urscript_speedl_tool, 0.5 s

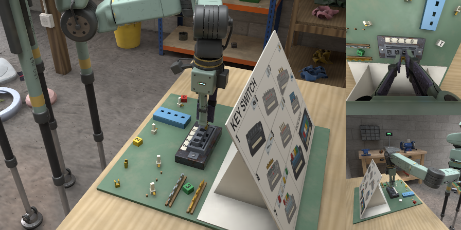R 74 538 727, -1 100 0, 34 0 94, 10. Base. Camera 642, 0 59 81, 100 1 0

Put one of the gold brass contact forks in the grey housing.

speedl(in_tool([-0.003, 0.002, 0.010, 0.00, 0.01, 0.04]), a=5)
rq_move(255)
set_base([0.000, 0.000, 0.000])
